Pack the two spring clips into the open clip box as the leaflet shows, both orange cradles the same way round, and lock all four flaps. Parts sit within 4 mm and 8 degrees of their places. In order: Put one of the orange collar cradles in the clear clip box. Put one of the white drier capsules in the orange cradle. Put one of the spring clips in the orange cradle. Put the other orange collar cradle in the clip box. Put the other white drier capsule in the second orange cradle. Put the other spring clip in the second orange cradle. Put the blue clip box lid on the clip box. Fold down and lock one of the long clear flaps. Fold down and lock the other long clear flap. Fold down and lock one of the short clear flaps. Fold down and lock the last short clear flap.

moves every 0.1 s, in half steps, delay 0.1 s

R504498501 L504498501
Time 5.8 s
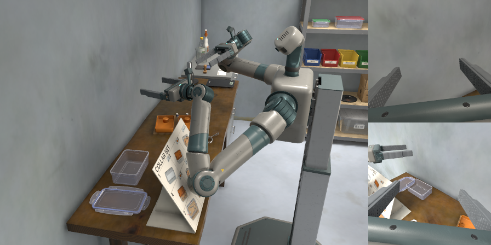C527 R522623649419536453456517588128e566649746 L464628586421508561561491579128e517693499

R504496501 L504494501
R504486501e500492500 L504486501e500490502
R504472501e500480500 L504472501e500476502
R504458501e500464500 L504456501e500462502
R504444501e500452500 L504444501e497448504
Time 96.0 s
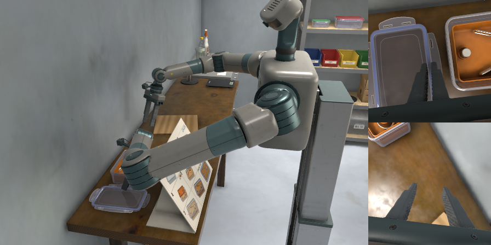C527 R449703642474594479437500578056e549628674 L433725535463593506517500599008e469643448

L507416497498516498500
L515432497498528498500
L523436496500538500500
L531432498500546500500
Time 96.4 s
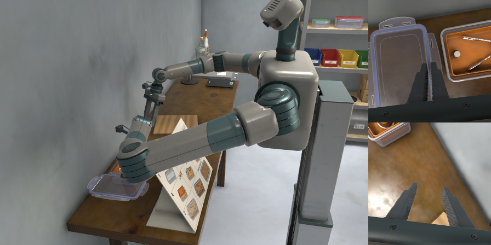C527 R449703642474594479437500578056e549628674 L434711535465593508524501597008e467635445

L537430497500550500500e497452461
L540430501500550500500e496448465
L544434504500550500500e497452471
L546440513500550500500e498460479
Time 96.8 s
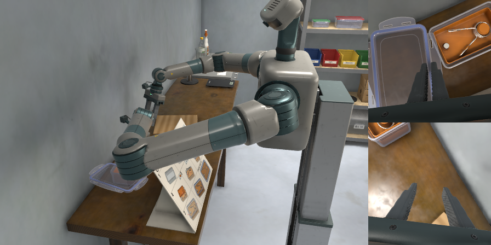C527 R449703642474594479437500578056e549628674 L439700535468593517549501587008e466628439

L548446517500550498500e497462483
L546456529500550498500
L544470539500550500500
L538490550500550500500
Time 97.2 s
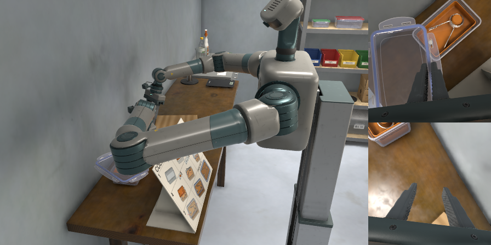C527 R449703642474594479437500578056e549628674 L446691538474593526572501570008e466621436

L532506557500550500500
L523522561500550500500
L517534562500550500500
L513542561502550500500
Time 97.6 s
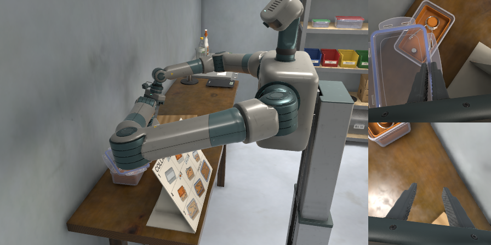C527 R449703642474594479437500578056e549628674 L451691547483593532589501546008e464621441

L509548559502550500500
L506552556502550500500
L504554554502550500500
L505556552502550500500
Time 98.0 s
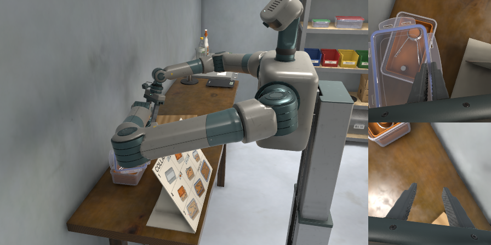C527 R449703642474594479437500578056e549628674 L453699557493593535598500519008e464625449

L503554547502548502500e501526559
L505544540502542502500e502522553
L505532527500534502500
L505520515500522500500
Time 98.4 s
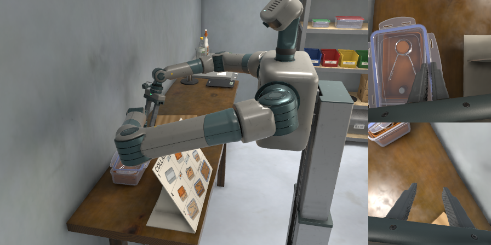C527 R449703642474594479437500578056e549628674 L453708566503593537600500491008e464630458

hold
hold
hold
L503496496502500502500
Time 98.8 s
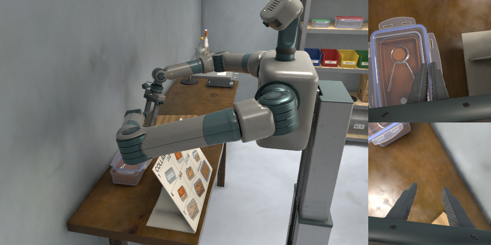C527 R449703642474594479437500578056e549628674 L454711568507593536598500482008e464631461

hold
hold
L500498498500500500500
hold
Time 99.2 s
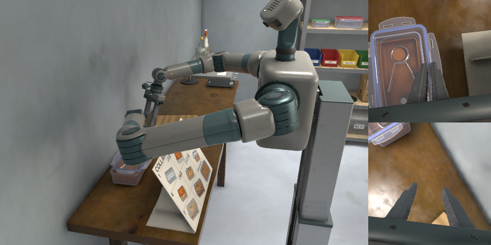C527 R449703642474594479437500578056e549628674 L454710568506593536598501482008e464631461

hold
hold
L489506494501498506500
L477514494500498510500
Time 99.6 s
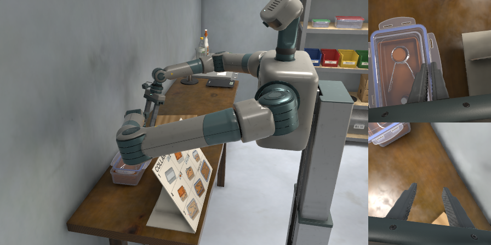C527 R449703642474594479437500578056e549628674 L454711568506593536598500482008e464631461

L479522494
L487522495
L496516497
hold
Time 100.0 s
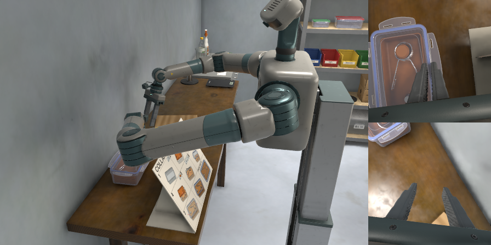C527 R449703642474594479437500578056e549628674 L450714568502593536598504483008e465632461

hold
hold
L502500498500498500510
hold
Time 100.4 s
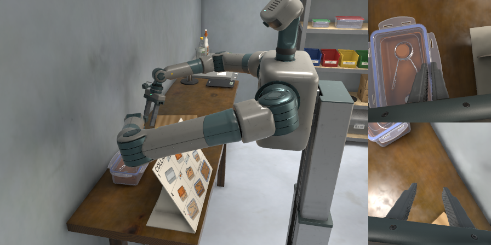C527 R449703642474594479437500578056e549628674 L450715568502593536598505483009e465633461

hold
hold
L500496498
L490480498499502504500
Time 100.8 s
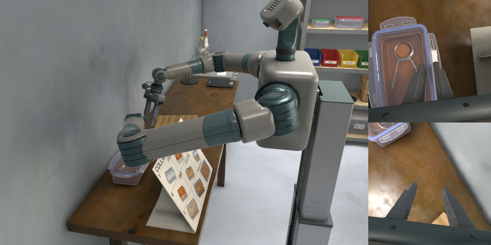C527 R449703642474594479437500578056e549628674 L450715568502593536599504483018e465633461

L478464500497502508540
L457456504494504511540
L444462508493504515540
L452474505496502511540
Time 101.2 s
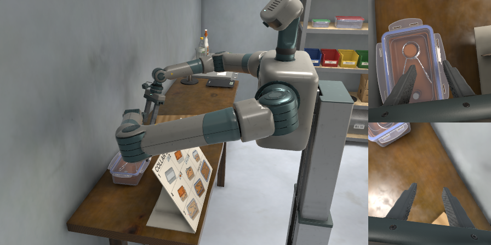C527 R449703642474594479437500578056e549628674 L445710568499594534598508482073e464630463

L473486503497500508533
hold
L498496498
hold
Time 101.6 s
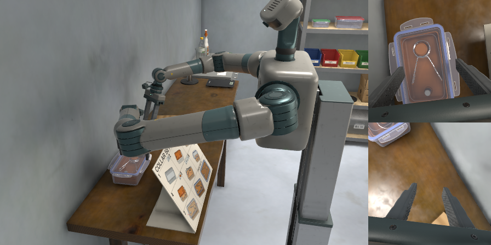C527 R449703642474594479437500578056e549628674 L441708569495595532597512481112e463627466

hold
L503520496
L505540497
L505548497
L502542498502498500500
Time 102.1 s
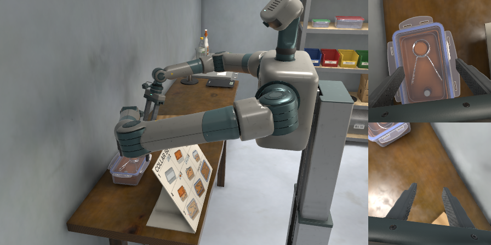C527 R449703642474594479437500578056e549628674 L441711569495595532598512481112e464629466

L500532498
L501522496
L498512498
L498506498500500500496
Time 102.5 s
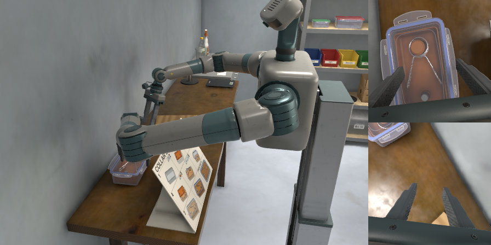C527 R449703642474594479437500578056e549628674 L440717569494594533598512482111e465632467

R500498498 L496506497
L494506497500500498493
hold
L496506497498500498494
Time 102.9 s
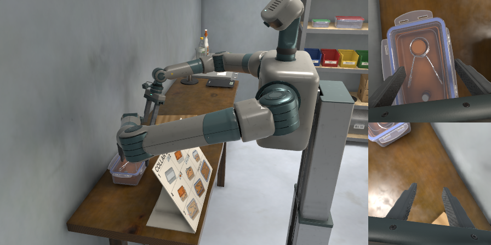C527 R449703642474594479437500578056e549628674 L440717569494594533598513482106e465633467

L496506497
hold
hold
hold
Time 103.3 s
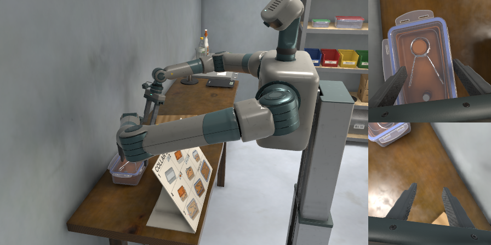C527 R449703642474594479437500578056e549628674 L439717570494594533598513482100e465633467

L503494496500500498500
L505482497
L503466496501500496500
L498454498499500494512
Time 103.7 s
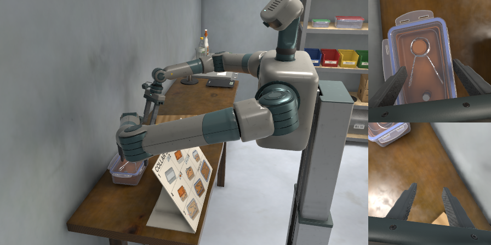C527 R448703642474594479437500578056e549628674 L439716570494594533598512482100e465632467

L482456501497500485500
L463466503495500475500
L448482507494500466500
L448494509496500467500
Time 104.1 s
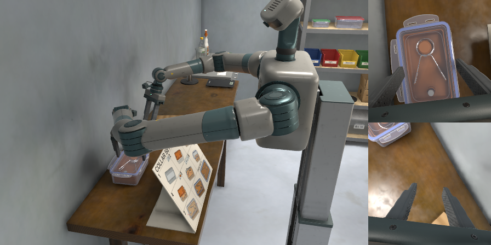C527 R449703642474594479437500578056e549628674 L435710570503595530598502482112e464629470

L464514508497500475500
L483528503
L496536499
L503534494500500500500
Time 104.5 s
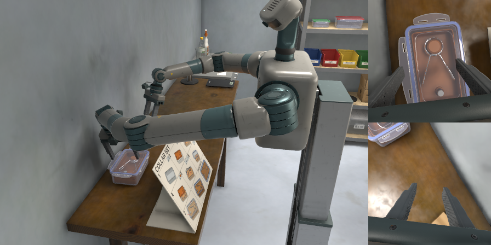C527 R448703642474594479437500578056e549628674 L429712572517594528598488482112e466631482

L505530495
L503522496
L503514496
L505506497500500500495
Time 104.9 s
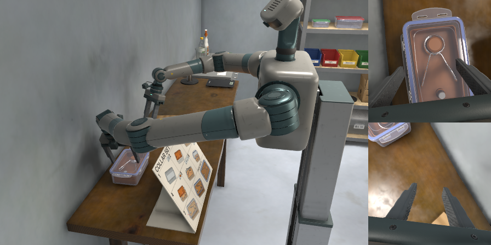C527 R449703642474594479437500578056e549628674 L429717571517594528598488482113e467634484

L507506497
L507506497500500502494
L509506496
L507506497
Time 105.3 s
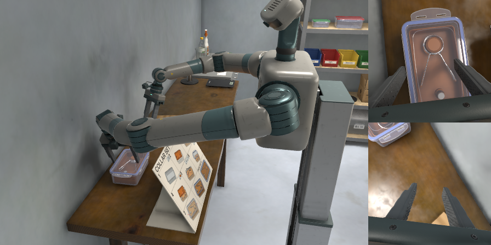C527 R449703642474594479437500578056e549628674 L430717571517594528598487482104e467635484

L507506497502500502497
hold
hold
hold
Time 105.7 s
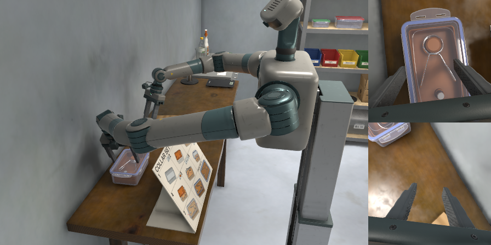C527 R449703642474594479437500578056e549628674 L430717571518594529598487482103e467635484

L505494497500500502500
L502482498
L500468498500496502500
L500458498502492502511
L501462494502480502500
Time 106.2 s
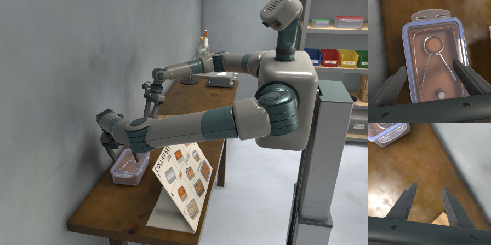C527 R448703642474594479437500578056e549628674 L430715571517594528598488482101e467634483

L501474492500468500500
L502484488500458500500
L502488488500454500500
L503490484500452500500
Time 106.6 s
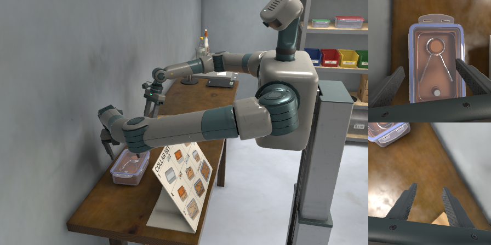C527 R449703642474594479437500578056e549628674 L430710571512594531599488497112e465631477

L505490483500452500500
L504492480502450500500
L506494481502450500500
L504496478502450500500e495486473
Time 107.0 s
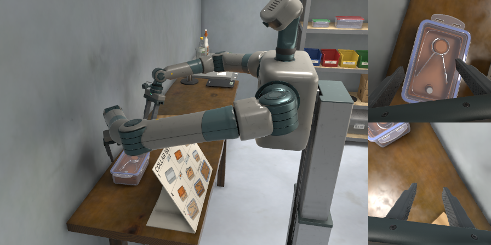C527 R449703642474594479437500578056e549628674 L430709568503595533596489525112e464629470

L506494479500452498500
L504494478500452498500
L506496479500452500500
L506498477500450500500
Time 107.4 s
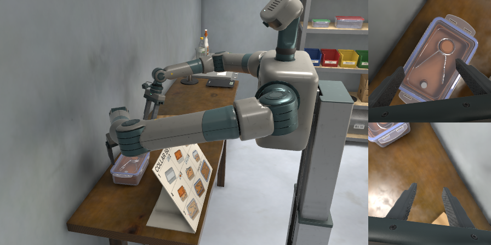C527 R449703642474594479437500578056e549628674 L431708565493594532584488554112e463626464

L505498474500450500500
L504498476500450500500
L504498476500450500500
L506498477500450500500
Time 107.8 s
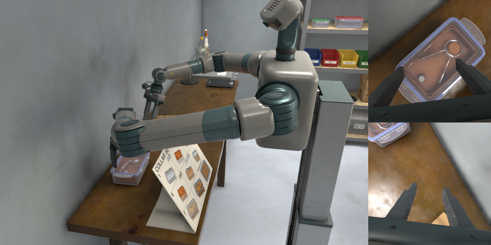C527 R449703642474594479437500578056e549628674 L431709562485594529568488573112e463625462

L506498477500450500500
L505500474500450500500
L504502476500452500500
L504502478500454500500
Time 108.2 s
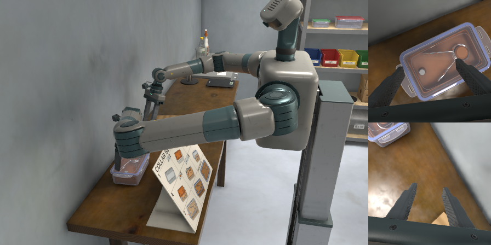C527 R449703642474594479437500578056e549628674 L432709558477594524544488589112e463625460

L505506483500458500500
L505518487500470500500
L504532491500482500500
L503538494
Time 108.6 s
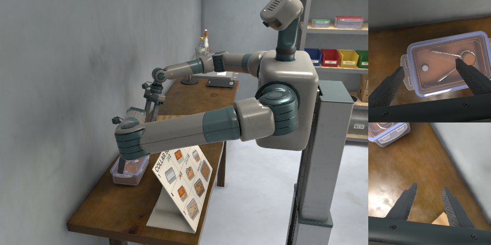C527 R449703642474594479437500578056e549628674 L432710556473595518522488597112e463627461

L502536498
L502528498
L502522498
L502512500
